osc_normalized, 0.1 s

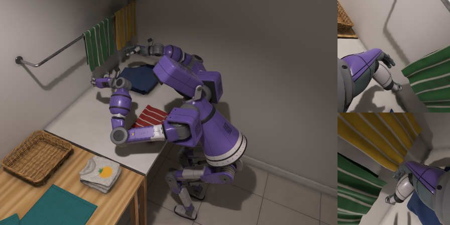R 678 -235 1070, 67 71 -21, 68 -71 -21, 63, tips 15 8 124, 21 86 125, 4 86 125, -13 87 122. L 680 57 1069, 67 -71 -21, -68 -70 21, 64, tips 15 -7 125, 21 -86 126, 4 -87 125, -13 -87 122. Base. Camera -198 1097 2032, 27 -67 -69, -91 -42 5

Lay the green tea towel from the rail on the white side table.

[0.031, 0.010, -0.002, -0.001, -0.006, 0.001, -0.33, 0.001, -0.006, 0.002, 0.000, 0.000, 0.000, 0.000, 0.000, 0.000, 0.000, 0.000, 0.000, 0.037, -0.005, -0.003, -0.002, -0.009, 0.000, -0.37, 0.000, 0.008, 0.000, 0.000, 0.000, 0.000, 0.000, 0.000, 0.000, 0.000, 0.000, 0.000, 0.000, 0.000, 0.000]
